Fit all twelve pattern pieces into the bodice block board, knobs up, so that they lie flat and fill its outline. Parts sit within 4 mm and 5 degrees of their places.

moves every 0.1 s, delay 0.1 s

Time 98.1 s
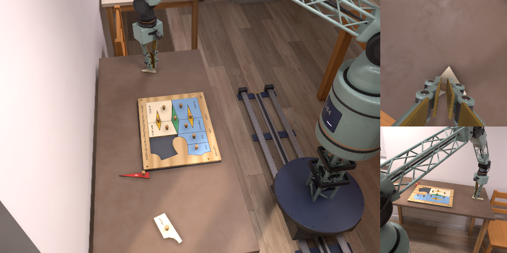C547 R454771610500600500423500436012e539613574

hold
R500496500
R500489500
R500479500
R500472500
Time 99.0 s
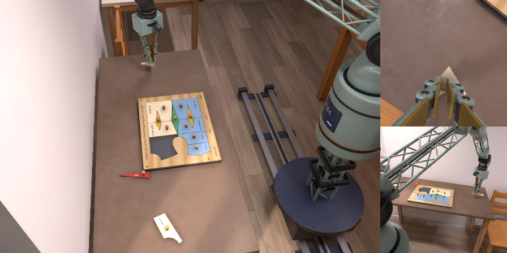C547 R455758607500600500419500442011e542603571

R509498457500527499500
R510500450499531499500
R511500447499533499500
R511500447499534499500
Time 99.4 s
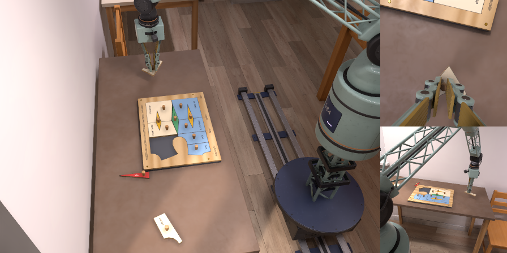C547 R459757587499600501402500482012e542594561

R511500446499534499500
R512500446498533499500
R511499447498534499500
R511499447498534499500
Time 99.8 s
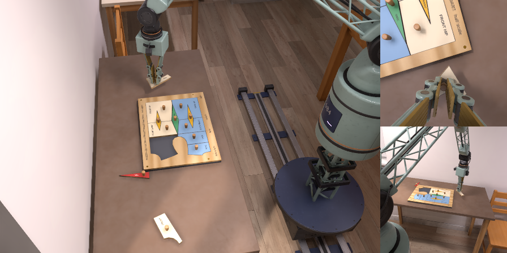C547 R464757563499600501406499534011e543587547

R511500447499533499500
R511500448499533499500
R510500449499532499500
R510500450498532499500
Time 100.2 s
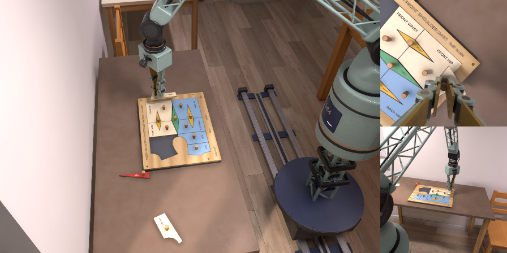C547 R469757540499600501435499576011e543582532

R510500449498532499500
R510499449499532500500
R511500449499532500500
R511500449499532500500
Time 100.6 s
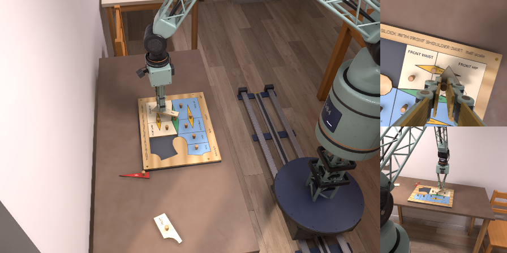C547 R473757518499600501479499598011e544578518

R511500450498532499500
R510500450498532499500
R510500453498530499500
R508502461499524500500
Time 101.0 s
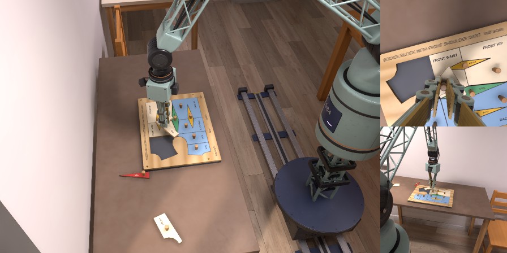C547 R478757496500600501528499596011e546577503

R506504472499518500500
R503509484498511500500
R501514493498505500500
R500516498
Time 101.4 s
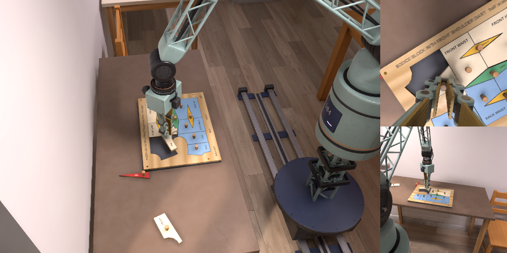C547 R480760485500600501550500586011e547577494

R500513499
R500508500500500500500
R500504500
hold
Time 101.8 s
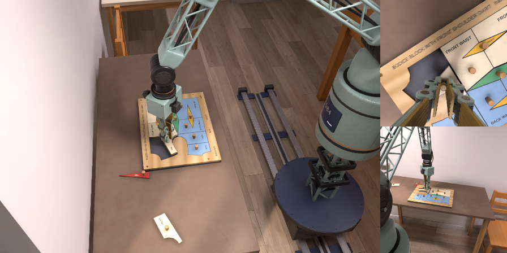C547 R481765484500600500551500586011e544581494

hold
hold
R500501501
R500502501
R499504501
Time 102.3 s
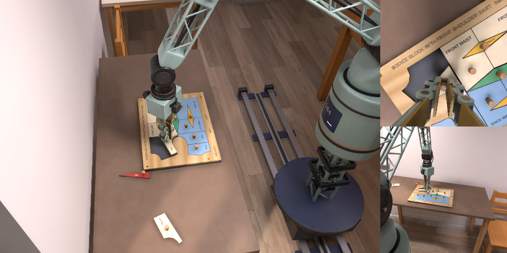C547 R480766485500600500551500586011e544582494

R500505500
R501505500
R502504500500500501500
R501503500
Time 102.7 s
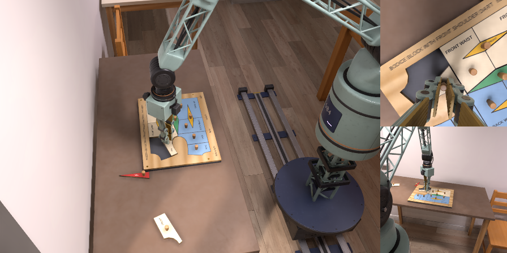C547 R481768485500600500551500586011e543583494

R501502500
hold
hold
R500500500500500500510
R500500500500500500509
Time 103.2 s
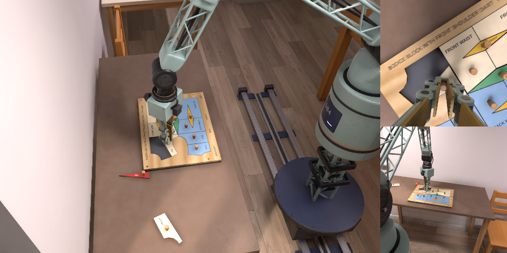C547 R481769485499600500551501586011e543583494

hold
hold
hold
R500496500
R500490500
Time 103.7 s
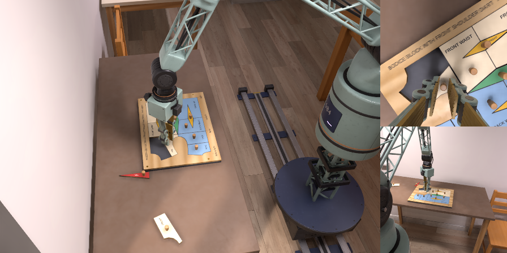C547 R481769485499600500551501586021e543583494

R500483500
R500479500
R500482496500498499500
R501489489500496499500
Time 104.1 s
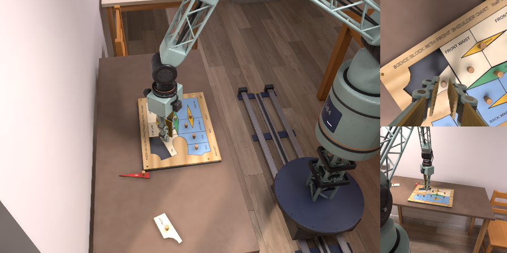C547 R481762485499600500551501586021e546578494

R501497478500491499500
R501499467501486500500
R501500458501483500500
R502501450500480500500
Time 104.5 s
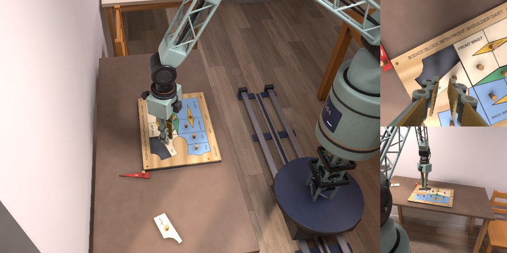C547 R481759478500600500542500591021e548577489

R503501447499479500500
R503500447499478500500
R502500447499478500500
R502500447499479500500
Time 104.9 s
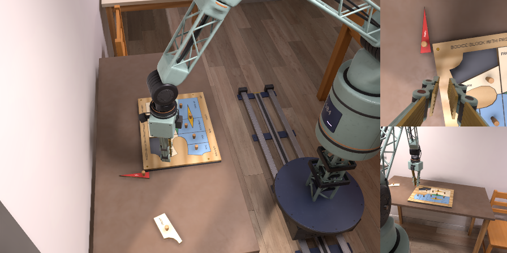C547 R482759456500600501512500599021e550580474

R502500446499478500500
R502500446499478500500
R502500447499479500500
R502500447498479500500
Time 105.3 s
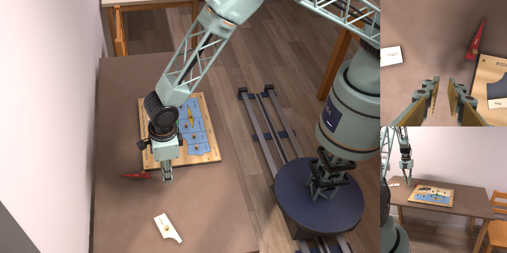C547 R483759432500600501478499598021e552584459

R502500446498478500500
R502501446499478500500
R502501450499480500500
R502501454498482501500
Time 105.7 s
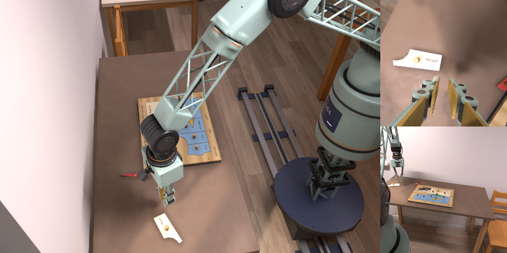C547 R484759406501600501444499583021e555590445

R502504464498485501500
R501507474498489501500
R500510485498494500500
R500511494
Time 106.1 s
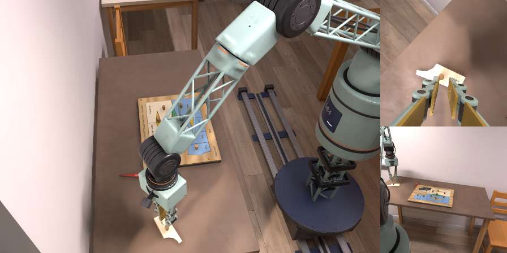C547 R485761389500600501426499567021e558596435

R500508500
R500504501
hold
R500501500
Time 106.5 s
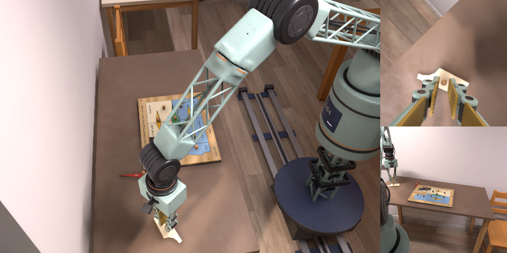C547 R485764388500600500425500566021e557598435

hold
hold
R500505500500499500515
R500510500
R500514500
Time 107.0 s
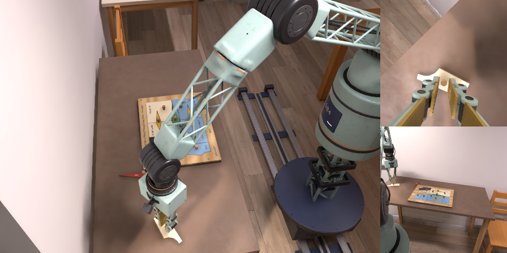C547 R485764388500600500425500566021e556599434

R500514500
R499510500
R499506500
hold
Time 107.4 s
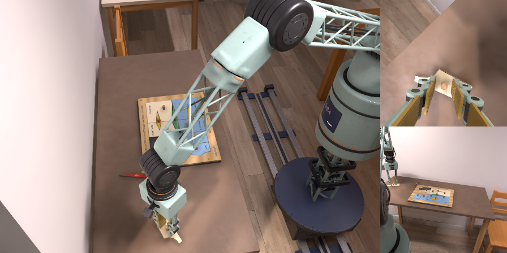C547 R485771388501600500424500566036e555603433

hold
R500501500500500500471
hold
hold
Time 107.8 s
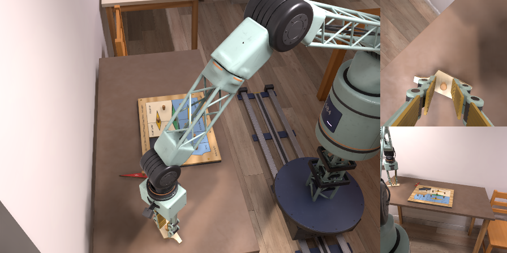C547 R485771388500600500424500566036e555603434

hold
hold
hold
R500498500
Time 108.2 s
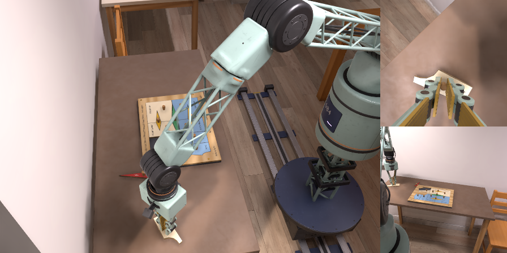C547 R485771388500600500424500566012e555603433

R500492500
R500485500
R500477500
R500473501
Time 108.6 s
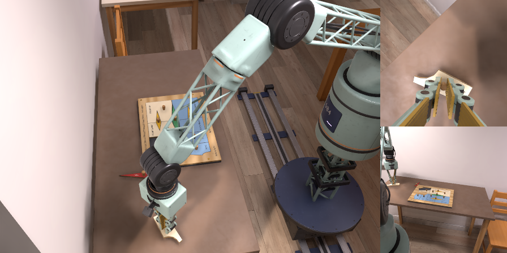C547 R485768388500600500424500566011e556600434

R499477507501501499500
R497484515501502499500
R495493526500503499500
R494497536500504500500
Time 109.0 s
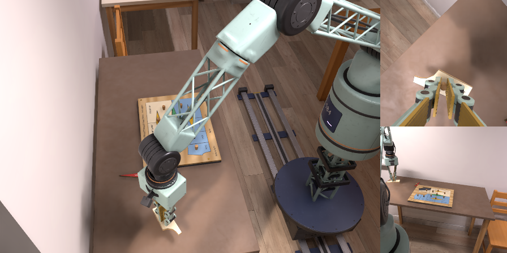C547 R485758391500600500425500567011e558593437

R492499545500505500500
R491500551500505500500
R491500553501506499500
R491499553501506499500
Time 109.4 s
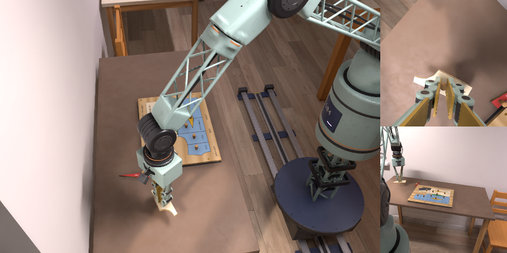C547 R481758410500600499430500572011e554588449

R491500553502506499500
R491501553501506500500
R491500553501506500500
R491499553501506500500
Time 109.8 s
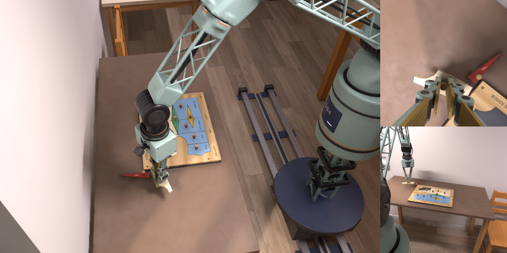C547 R477758433500600499437501578012e550585463

R491499553502506500500
R490500552502505500500
R491500550501505500500
R492501547501505500500
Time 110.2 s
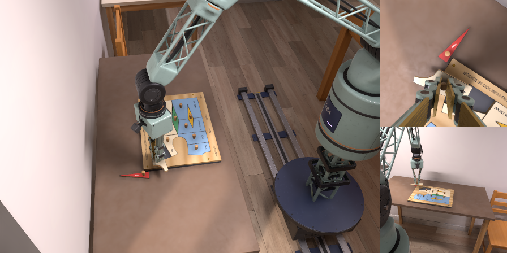C547 R473757457500600499444501583012e546583478

R493502538501504500500
R495504528502503500500
R497510516502502500500
R499514507
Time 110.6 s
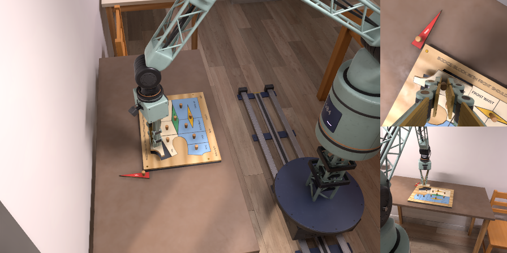C547 R470758473501600499449502586012e544583489

R500515502
R501512500
R500508500
R500505500
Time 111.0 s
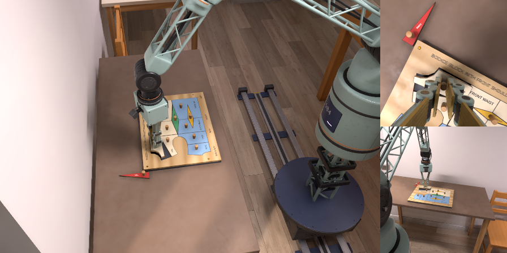C547 R470764476501600500450500587012e541587489

hold
hold
hold
R500501499500501500500
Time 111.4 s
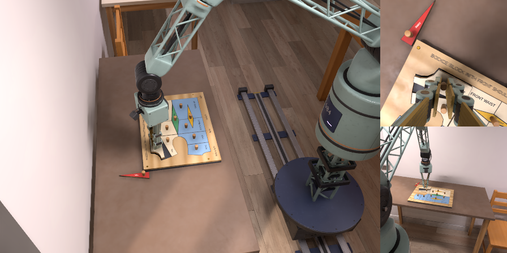C547 R470766476500600500450500587012e541588489

R499502500
R499503500
R500504500
R500505500
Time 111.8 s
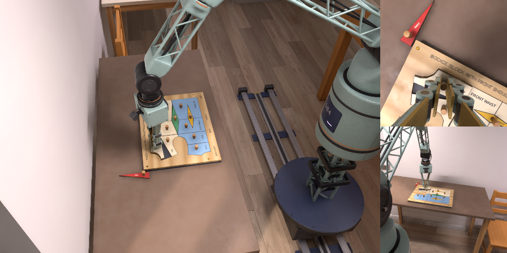C547 R470766476501600500451500587012e540589489

R500504500
R499503500
R500503500
R500502500
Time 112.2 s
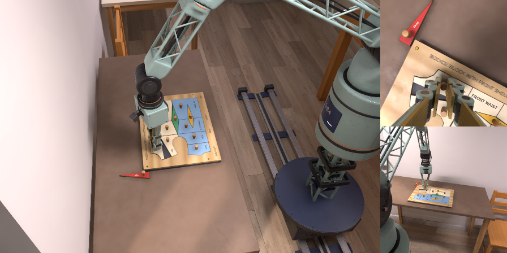C547 R469768476500600500451500587012e540590489

hold
hold
hold
R500500500500500500510
R500500500500500500509
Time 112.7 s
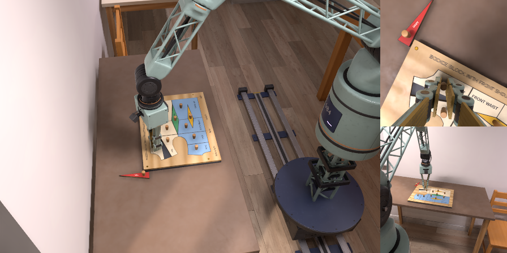C547 R469769476500600500451500587012e539590489

hold
hold
R500497500
R500491500
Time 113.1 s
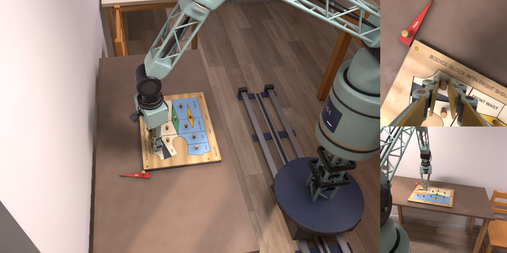C547 R469769476500600500451500587021e539590489

R500484500
R500480500
R499481497500498500500
R498488492500495500500
